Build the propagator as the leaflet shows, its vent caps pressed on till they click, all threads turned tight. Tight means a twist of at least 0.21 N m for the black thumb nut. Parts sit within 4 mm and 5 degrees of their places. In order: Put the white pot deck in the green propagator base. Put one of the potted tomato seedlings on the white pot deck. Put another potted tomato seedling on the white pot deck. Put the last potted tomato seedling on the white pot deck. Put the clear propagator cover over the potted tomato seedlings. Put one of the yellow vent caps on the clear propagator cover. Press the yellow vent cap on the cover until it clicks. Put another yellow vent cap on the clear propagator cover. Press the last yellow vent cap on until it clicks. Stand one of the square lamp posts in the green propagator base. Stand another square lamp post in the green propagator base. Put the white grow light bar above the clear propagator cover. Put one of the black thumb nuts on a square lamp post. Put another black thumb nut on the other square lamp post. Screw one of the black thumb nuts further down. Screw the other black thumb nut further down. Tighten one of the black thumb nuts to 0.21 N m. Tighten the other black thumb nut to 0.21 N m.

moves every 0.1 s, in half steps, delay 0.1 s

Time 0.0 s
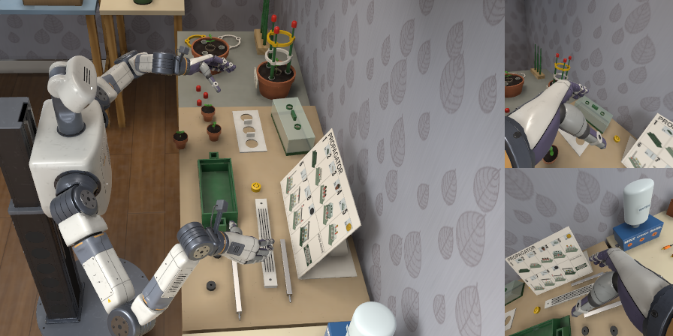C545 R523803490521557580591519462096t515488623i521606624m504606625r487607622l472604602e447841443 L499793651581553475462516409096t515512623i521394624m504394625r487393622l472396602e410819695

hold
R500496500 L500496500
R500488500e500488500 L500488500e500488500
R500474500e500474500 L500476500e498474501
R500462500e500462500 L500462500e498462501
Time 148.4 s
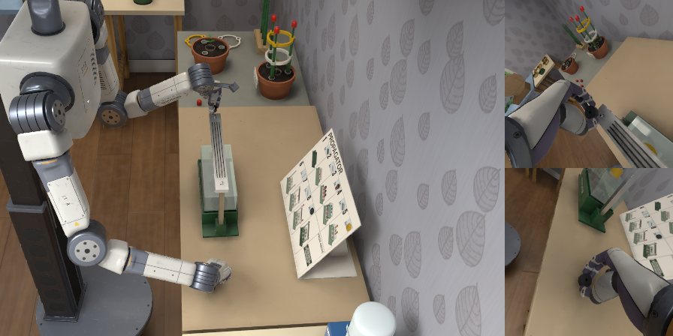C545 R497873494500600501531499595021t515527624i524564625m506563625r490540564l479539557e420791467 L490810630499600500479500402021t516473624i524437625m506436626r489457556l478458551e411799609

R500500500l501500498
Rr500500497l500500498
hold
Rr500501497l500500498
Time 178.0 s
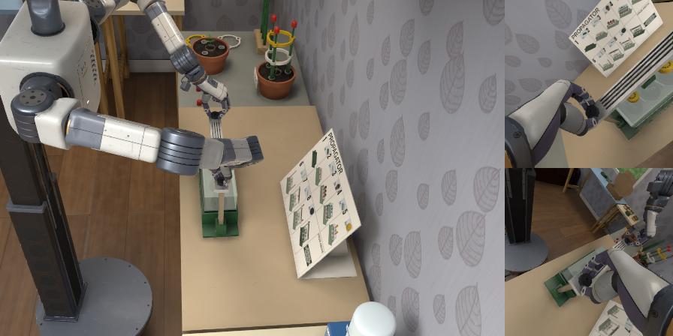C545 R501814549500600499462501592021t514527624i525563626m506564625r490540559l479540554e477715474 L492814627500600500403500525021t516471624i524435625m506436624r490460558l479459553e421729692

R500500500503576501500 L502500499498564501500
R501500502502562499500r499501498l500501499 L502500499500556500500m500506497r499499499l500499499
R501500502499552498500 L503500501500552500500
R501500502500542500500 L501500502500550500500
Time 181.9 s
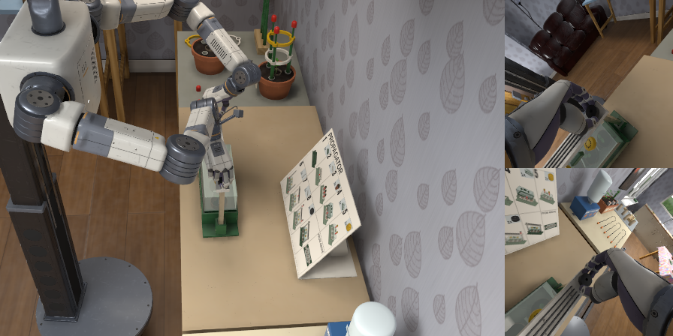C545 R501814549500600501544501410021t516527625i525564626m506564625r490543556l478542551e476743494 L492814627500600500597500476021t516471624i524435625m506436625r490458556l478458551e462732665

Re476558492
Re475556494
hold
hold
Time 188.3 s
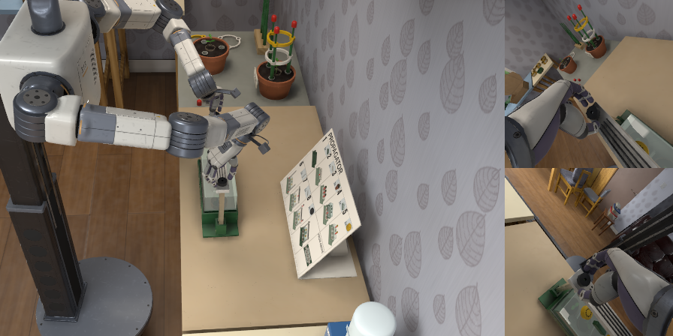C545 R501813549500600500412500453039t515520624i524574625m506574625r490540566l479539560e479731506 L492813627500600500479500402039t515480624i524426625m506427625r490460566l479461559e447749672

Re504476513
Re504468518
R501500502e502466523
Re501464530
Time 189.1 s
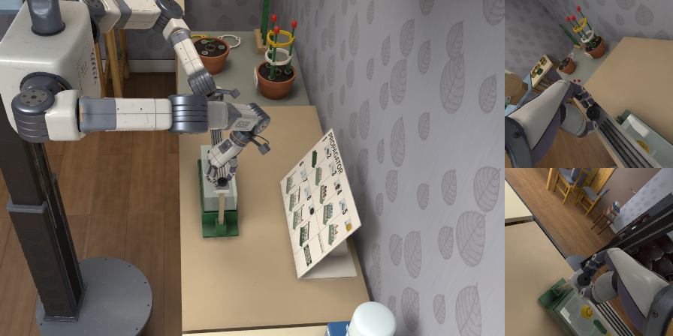C545 R501813549500600500410500457024t515527625i524566626m506565626r490540566l479539560e480721512 L492813627500600500475500403024t515473624i524435626m506435625r490460566l479461559e447749673

R499502498500534500500t501508497i499497498m500500498r500500498l500500499e503526465 L501504497500534500500t500502500i500500499m500504500
R500504500500550500500t502516495i498494497m500496497r500500497l500500497e502532454 L499504498498548501500t500495498i499505498m500502499
R500502500500564500500t502517495i499492498m500493497l501500497 L500504500498564501500t501487496i498509497m500505497r500500497l500500498
R500500500500584500500t502512497i499493498m500494498r500500497 L500502500500584500500t501479494i498512497m500506497l501500497
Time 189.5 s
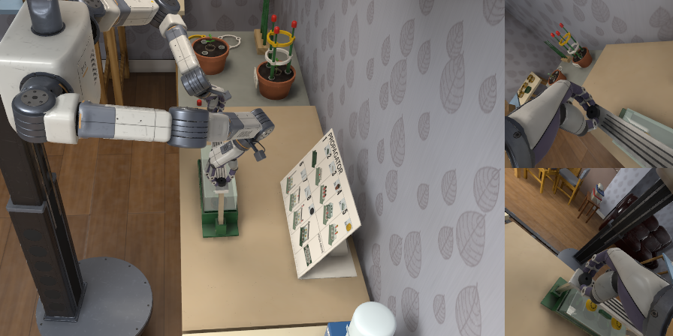C545 R501814549500600500401500490023t514529624i524567625m506566625r490540564l479539557e480726503 L492814627500600500444500417022t516473624i524435625m506438624r490460565l479461559e442745678

R500500500500600500500t503511497r500500497l501501497 L500500500500598500500r500500497
R499500498500612500500m500495498e495484402 L500500500498606501500r500500497l501499497e431444555
R499500498502612499500r500500497l500500498 L499500498497606499500m500506498r500500497
R500500500502610499500t502514496i499493498m499494498r500500497l500500498 L500500500497606499500l500500498
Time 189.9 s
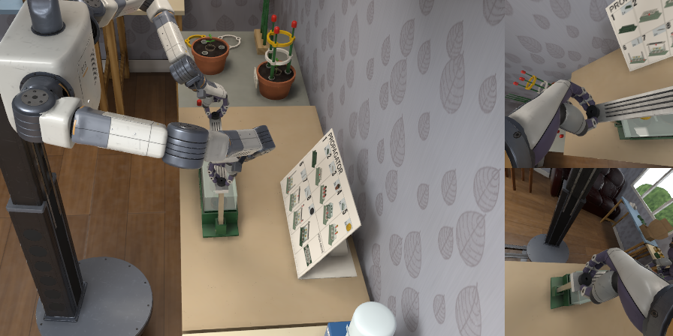C545 R501814549500600499421501561023t515528624i524566625m507565624r490540561l479540554e479723485 L492814627499600500403500475021t515472624i524435625m506437624r490460561l479460555e429735688

R500500500503610501500t503517495i499492498l500500498 L498502501500606500500r500500497l500500498
R498500501503606501500t503518495m499493498r500501498l500501498 L498502501500596500500
R501500502500596500500t503515495i498493498m500494498r499501498 L500502500497582499500t503482494r500499497l500499498e491464509
R501498502500580500500t503517495i498492498l500501499 L502500499497568499500
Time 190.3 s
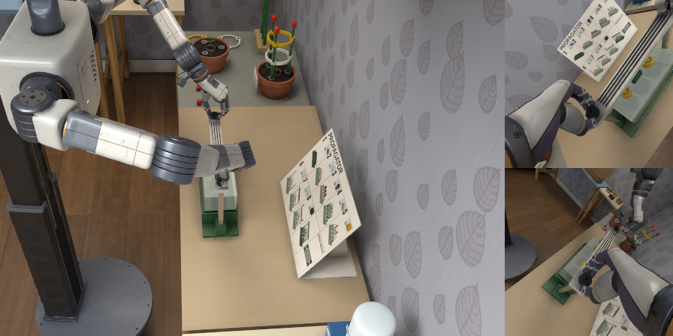C545 R501814548499600500483500599022t515528624i524566625m506565624r490541558l479540552e476715471 L492814627499600500409499542021t514472624i524436625m506437624r490460558l479460553e422726692

R502498504502564499500r500501499l500501499 L503500501498558501500
R500500504502550499500t503519495i499491498m500492498 L500502500500552500500r500499499l500499499
R499500503500540500500r500501499l500501499 L500500500500548500500
R500498500500534500500 L500500500500548500500
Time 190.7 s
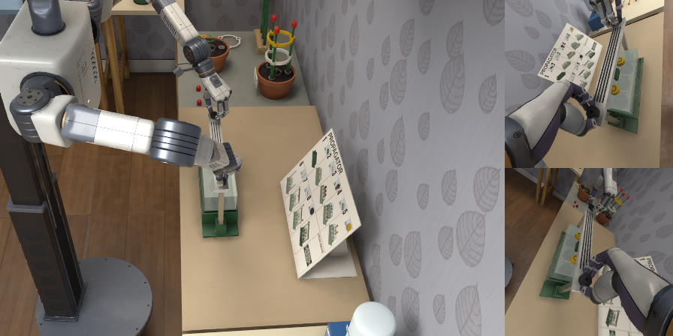C545 R501814549499600501523500597022t514528624i524565625m506565625r490542557l478541551e477705474 L492814627500600500432500573021t515472624i524436625m506438624r490458557l478459552e425722692

R502498504500528500500 L502500499500540500500r499499499
R502500504499520498500t504517495r500501499e502488513 L501500497500530500500
R500500500499514498500t503513496i499493498m500494498 L499500498500524500500
R499500498497514499500t504516495 L499500498500522500500e501516497
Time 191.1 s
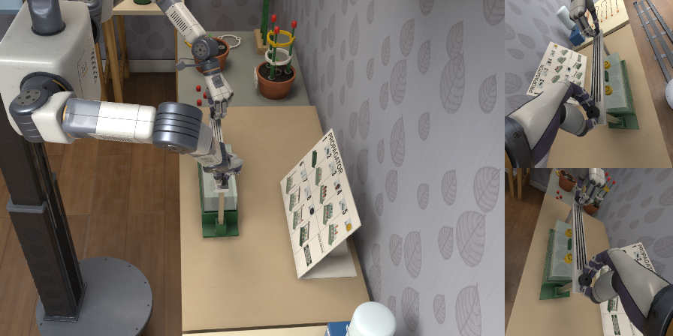C545 R501814549500600501539499592022t514528624i524565625m506565625r490542556l478542551e477702478 L492814627500600500451500587021t515473624i524436625m506438624r490458556l478458551e427723691

R499500498498512501500i498493498m500494497 L499500498500520500500
R500500500500510500500t503513496i498494498m500495498 L498500501500520500500
R498500501500512500500 L498500501500520500500
R499500503500530500500t502513497i499493498 L500500500500538500500
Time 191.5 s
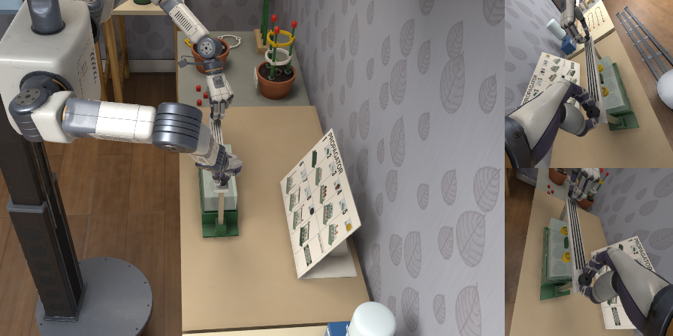C545 R501814549500600500547500588022t515528624i524566625m506565625r490543555l478542551e477701478 L492814627500600500464500593021t515473624i524436625m506438624r490458556l478458551e428725690

R501498502500562500500e499518489 L500500500500572500500
R502498504502590499500e499554470 L500500500500596500500e563514470
R500500500500604500500t503515496i499493498m500494498e496596460 L501500497500604500500
R499500498500610500500t504517495i499492498m500493497e496618478 L501500497502608499500
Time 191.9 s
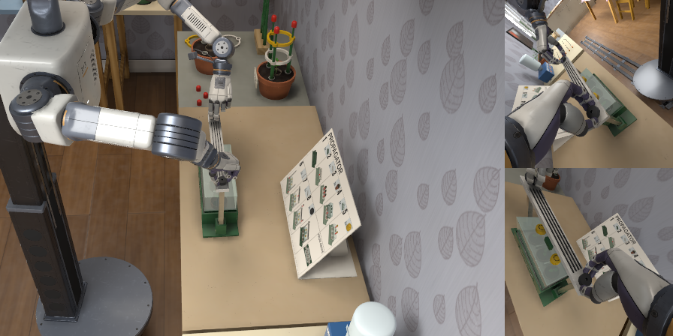C545 R501814549500600501587499549022t514528624i524565625m506565625r490543555l478542550e477712473 L492814627500600500524500597021t515473624i524436625m506438624r490458556l478458551e439728685

R501500497498612501500t504519494i498491497m500492497 L501500497502608499500
R500500500500614500500 L501500502503608501500
R499498503500612500500e510562571 L500500504501608502500
R499498503500614500500 L500500504502608499500
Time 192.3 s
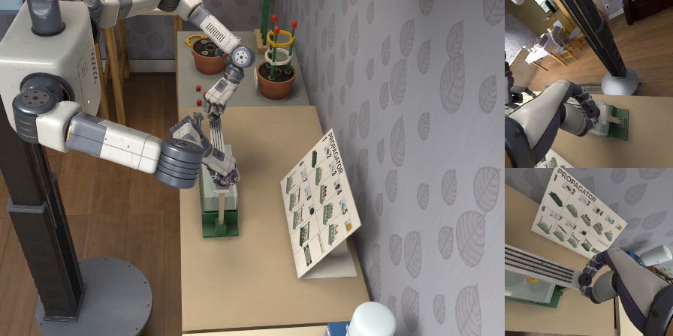C545 R501814548500600501596500471022t515529624i523566625m506565625r490543555l478542550e478729480 L492814627500600499585501553021t515473624i524436625m506438624r490458556l478458551e454731674

R501498502499612498500e502554574 L501500502502608499500e553492448
R500498500497600499500e501536566 L500500500502598499500
R501498502498582501500 L502498499502580499500e533480466
R501498502500556500500 L500498500502554499500
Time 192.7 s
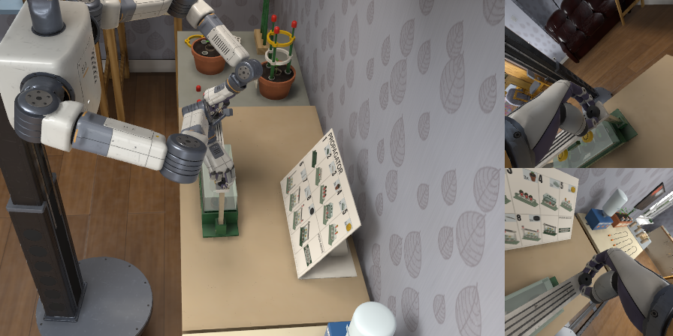C545 R501814548500600500553500415022t515529624i523566625m506565625r490543555l478542550e478738494 L492814627500600499599500486021t515472624i524436625m506438624r490458556l478458551e462729665

Rt502512497i499493499m500495499
R500498500500506500500
Rm500495498
L500500500500500500500
hold
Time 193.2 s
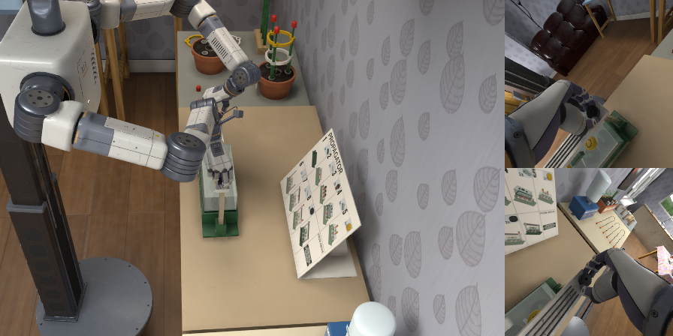C545 R501814549500600500543500410023t515528624i523566626m506565625r490543555l478542550e477739495 L492814627500600500597500476021t515472624i524436625m506438625r490458556l478458551e463728664

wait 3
R498498501
hold
hold
R501498502
Re494518496
Re486542489
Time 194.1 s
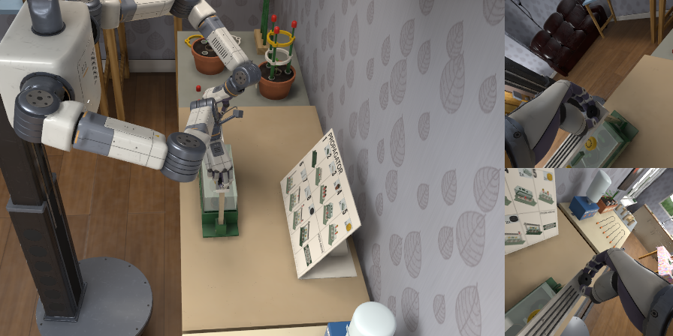C545 R501814549500600500544500410023t515528624i524566626m506565625r490543555l478542550e477741495 L492814627500600500597500476021t515472624i524436625m506438625r490458556l478458551e463728664

Re478560486
Re474562488
Re472558493
Re479542497
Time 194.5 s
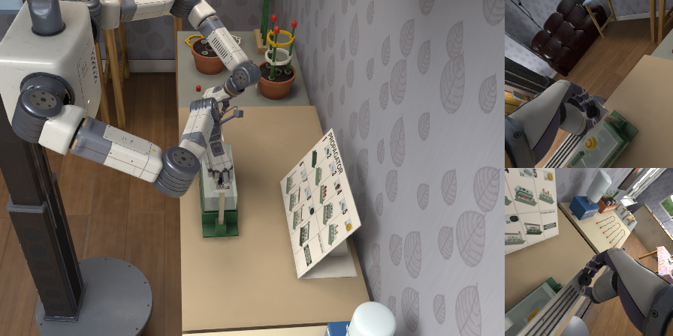C545 R501814549500600500544500410023t515528624i524566626m506565625r490543555l478542550e472753493 L492814627500600500597500476021t515472624i524436625m506438625r490458556l478458551e463728664

hold
hold
R500498500
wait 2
Re509484500
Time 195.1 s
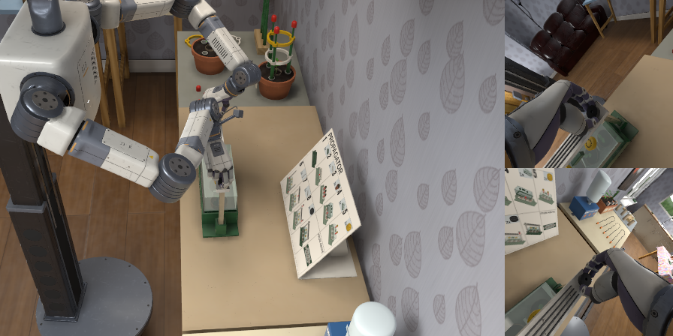C545 R501814549500600500544500410023t515528624i524566626m506565625r490543555l478542550e471755493 L492814627500600500597500476021t515472624i524436625m506438625r490458556l478458551e463728664

Re519464502
Re524450504
Rt501512497i499494498e523446507 Lt501483495i499510497r500499500
R498494501500498500500t500505499i500497499m500498499e518454505 L501494502500498500500t500492498i500504499m500502499
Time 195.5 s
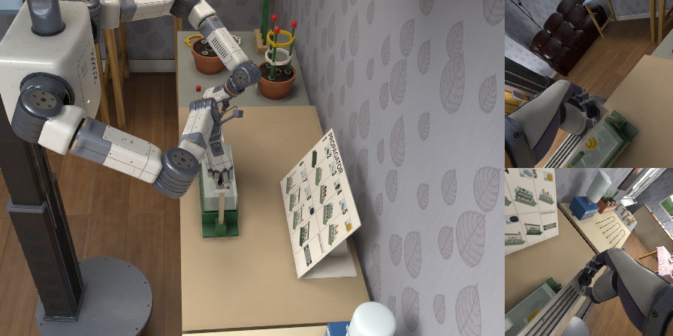C545 R501814549500600500544500410023t515528624i524566626m506565625r490543555l478542550e475747493 L492814627500600500597500476021t515472624i524436625m506438625r490458556l478458551e463728664

R498490501500494500500t500499500i500501500m500501500e513462500 L501488502499494498500t500501500i500499500m500499500r500501500
R498482501500480500500t500497500i500503500m500503500e510468489 L500480500501480497500t500503500i499497500m500498500r500501500
R497476499500460500500t500496500i500505500m500505500e508466474 L499474498502460499500t500504500i499496500m500496500
R499478498500430500500t500493500i500507500m500507500r500498502l500499501 L497480499500430500500t500508500i500491500m500490500r500501502l500501502
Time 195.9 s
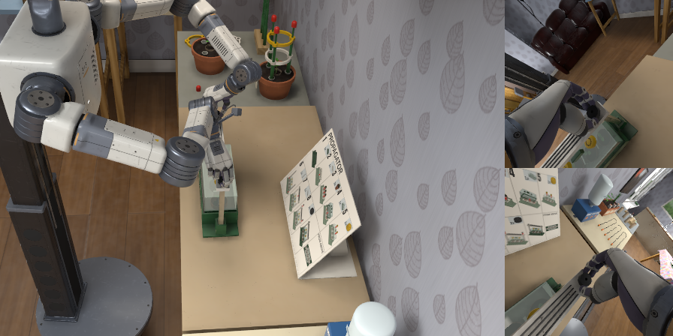C545 R501811549501600500553500415027t515526624i524568626m506567625r490543555l478542550e477739492 L492811627501600500599499486025t515475624i524433626m506436625r490458556l478458551e462727666

R499490498501404502500r500498506l501498505 L498490501498404501500t500505501i500493500r500501506l500501503e459498544
R500496500501388502500i500503500r500499505l500498504 L498498501498388501500e449504551
R501498502500384500500t500499500r500499504l501499506 L502498499500382500500l501502504
R500498500500382500500r500500502l500499504 L500500500500382500500r500500502e426494562
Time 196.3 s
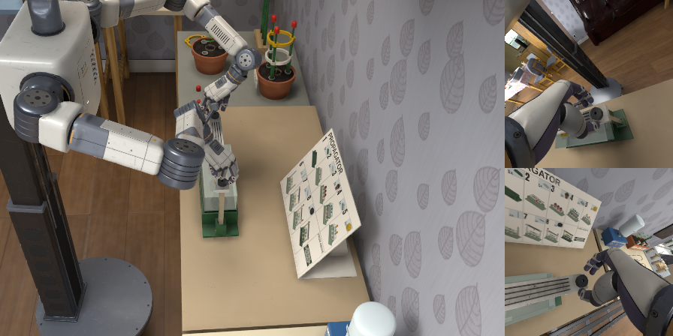C545 R501809549500600500595500469039t515520624i524574626m506574625r490541561l478540555e477729477 L492809627500600501585500553039t515481625i524426626m506427625r490459562l478460554e452727676

R497500499500384500500r500500502l501499504 L498500501499384498500r500500502l501501503
R499498498502384499500r500500502l500500502e477448429 L498500501499384498500r500500502
R500500500503382501500r500500502e486430458 L500500500499382498500r500500502l500500502
R500500500501394502500r500500502l500500501 L498500501497394499500r500500502
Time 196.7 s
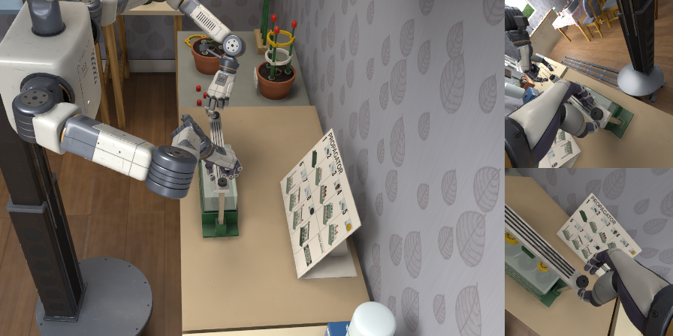C545 R501809549500600500586500550039t515520624i524574626m506574625r490540563l479539559e473717464 L492809627500600501517499599039t515480625i524426626m506426625r490459564l479461558e435725687

R501500502503412501500r500500502e512408539 L498500501497412499500l500500502e444480527
R504500503503422501500 L499502503500422500500
R508496503502442499500 L503500501500440500500
R507496501502466499500 L500500500499462498500
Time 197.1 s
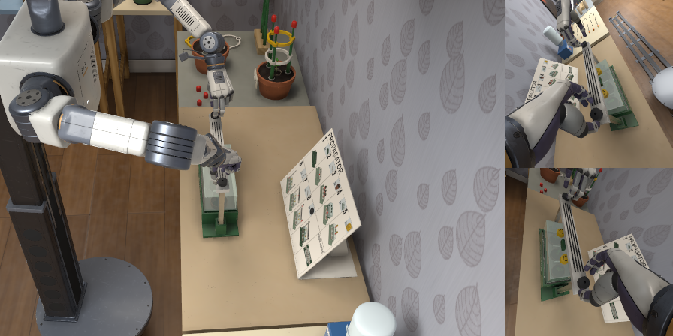C545 R501809549500600500540500592039t515520624i524574626m506574625r490540565l479539560e476699475 L492809627499600501456499590039t515480625i524426626m506426625r490459566l478461560e426721691

R500500500500480500500e503486525 L499500498499478498500
R499502498500484500500 L498500496500484500500
R498500496498484501500e501502502 L498500496500486500500
R501500497498484501500 L502500499500486500500
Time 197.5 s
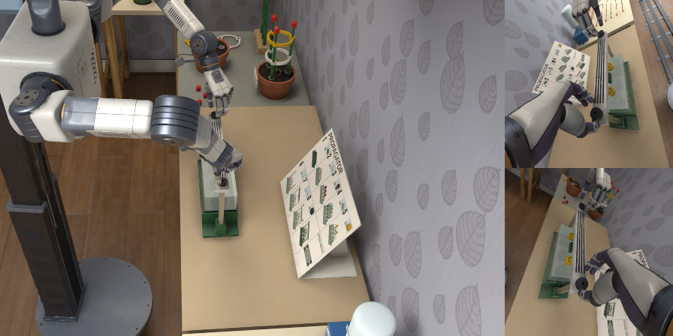C545 R501809549500600500525500597039t515520624i524574626m506574625r490540565l479539560e476697479 L492809627500600500441500581039t515480625i524426626m506426625r490459566l478461560e424721692

R500502500500484500500 L501500502500484500500
R501500502500484500500 L500500500500484500500e502494499
R500500500500484500500 L500500500500484500500
R500500500500484500500 L500500500500484500500
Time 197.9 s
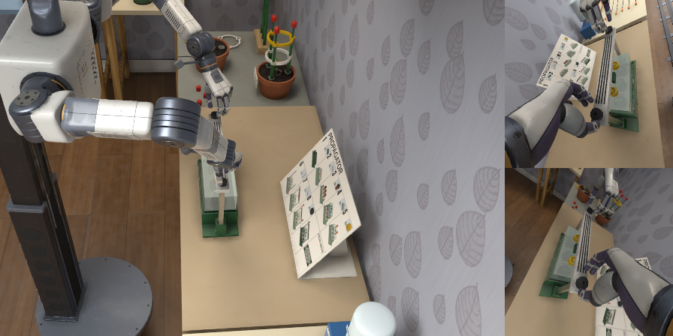C545 R501809549500600500514500599039t515520624i524574626m506574625r490540566l479539560e477698479 L492809627500600500433500574039t515480625i524426626m506426625r490459566l479461560e424720692

R500500500500486500500 L498500501500486500500
R500500500500484500500 L500500500500486500500
R498500501500484500500 L500500500500484500500
R501500502500484500500 L500500500500484500500
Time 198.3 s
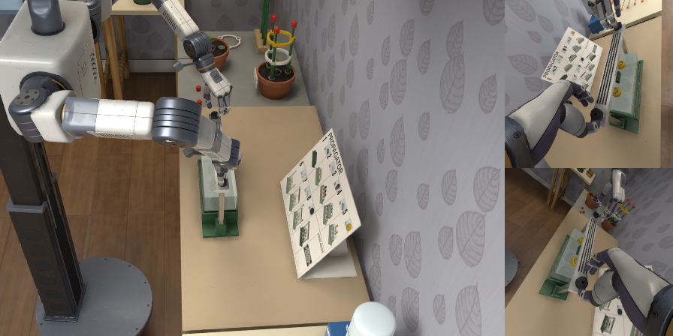C545 R501809549500600500502500600039t515520624i524574626m506574625r490540566l479539560e477699479 L492809627500600500425500566039t515480625i524426626m506426625r490459566l478461560e423721693

R501500502500484500500 L500500500500484500500
R500500500501472502500e503516501 L498502501501472502500
R500500500501456502500e503530496 L498500501501456502500e497508499
R500500500500444500500e505542497 L499500498500444500500
